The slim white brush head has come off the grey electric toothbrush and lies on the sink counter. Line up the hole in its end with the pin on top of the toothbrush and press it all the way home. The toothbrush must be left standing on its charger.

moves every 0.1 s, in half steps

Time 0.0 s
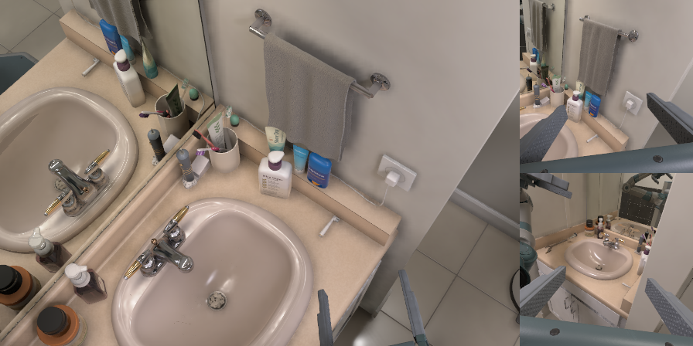C563 R626744346408538505508505600128e719781391 L537729315497530595593466514128e473757233

R503498497 L503498497500500500460
L500510508496504501460
L499526525488508503460
L497552549479514506460
L495572566473520507460
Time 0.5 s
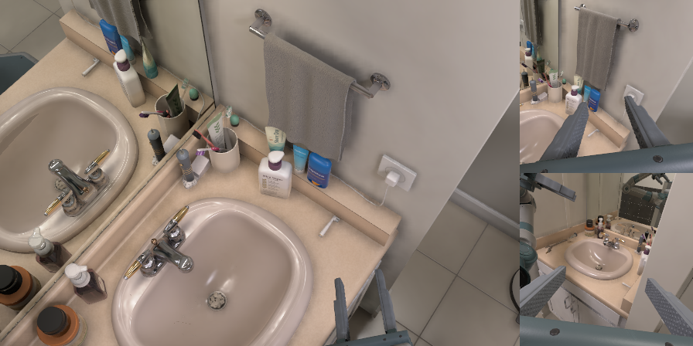C563 R627744346408538505508505600128e719781391 L537734320501537593594468511048e472759236

R502500499 L497588571467524509481
L499598571465526508500
L502604568465528508500
L505608563465530509500
L506612559465530509500
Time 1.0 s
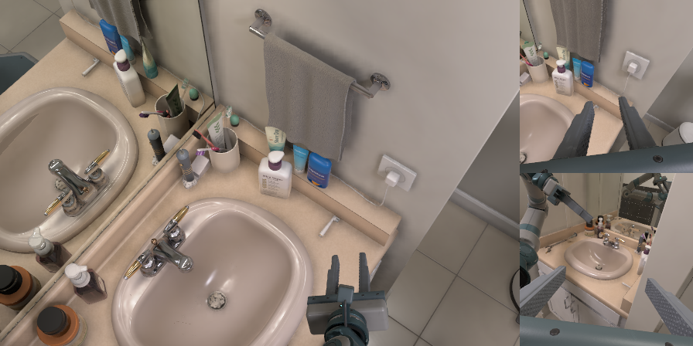C563 R626745346408538505508505600128e719781391 L536755335516560579597476499040e466766251

L504612553466528511500
L501610549466526513500
L499606548465526516500
L497600549466526520500
L495592551469524523500e528376488
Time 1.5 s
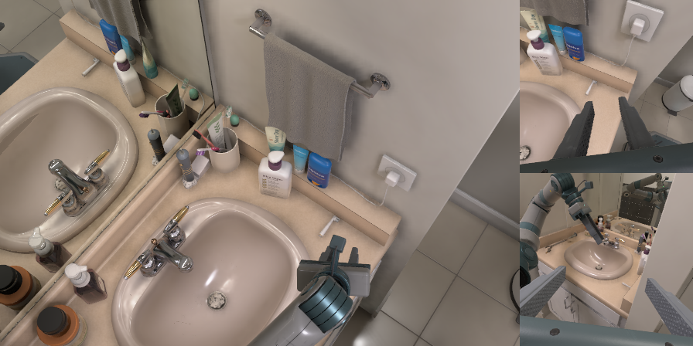C563 R626745346408538505508505600128e719781391 L536778346522579557598484485040e466763254

L495588551472524526500e535360513
L496586555472524526500
L498588554471526524500
L498594554471528522500
L498600552470530520500
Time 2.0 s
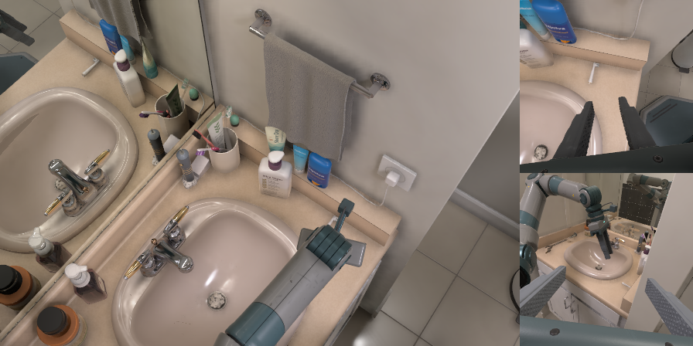C563 R627745346408538505508505600128e719781391 L535795356516592537596495471040e474734263

L494604553472530518500
L489608553472530518500
L484608554470530519500
L480604557472530518500
L479598562474528518500
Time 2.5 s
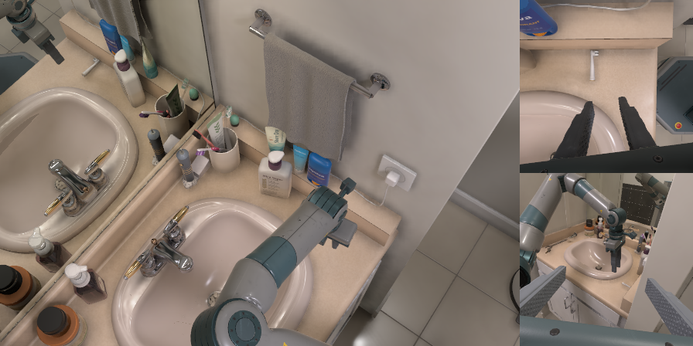C563 R627745346408538505508505600128e719780391 L532818367509599512587498452040e483723292

L483582559478526516500
L488562549483520515500
L495538535491514511500
L499518519
hold
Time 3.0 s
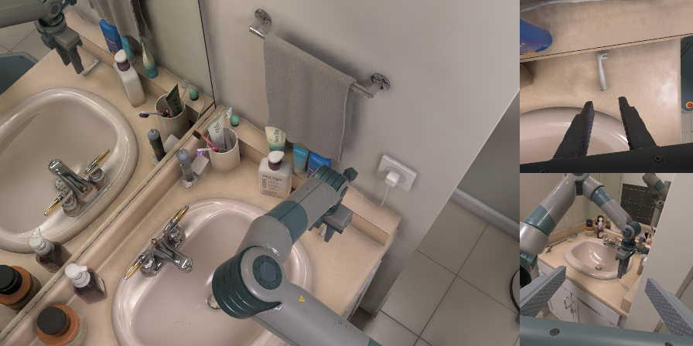C563 R627745346408538505508505600128e719780391 L529831377500600499580499440040e490723312

hold
hold
hold
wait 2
L501496496
hold
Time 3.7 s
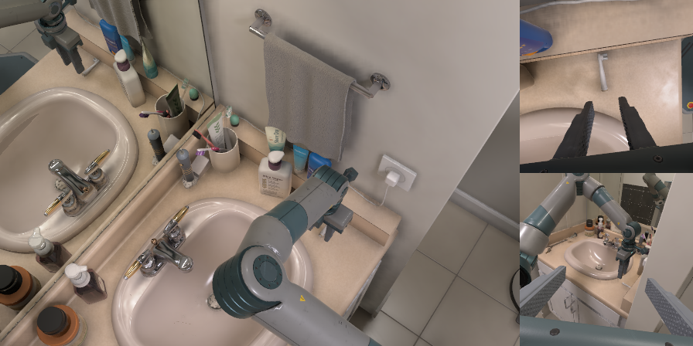C563 R627745346408538505508505600128e719780391 L529831377500600500580500440040e491723313

hold
L501496498
hold
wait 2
L512518515
L522538529e515522554
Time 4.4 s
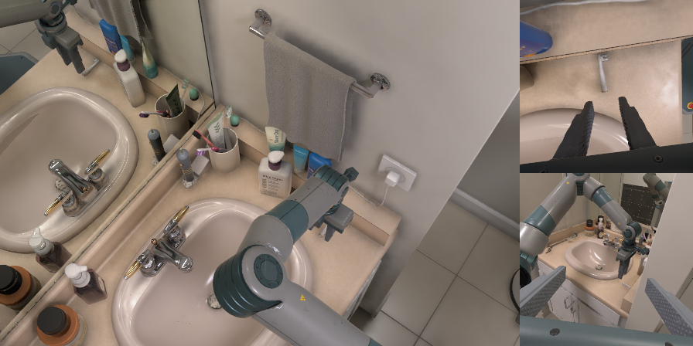C563 R627744346408538505507505600128e719780391 L529831377500600500580500440040e491723313

L526558536e507546564
L523564533e502554560
L513562519e498548546
L506550509
L502532501
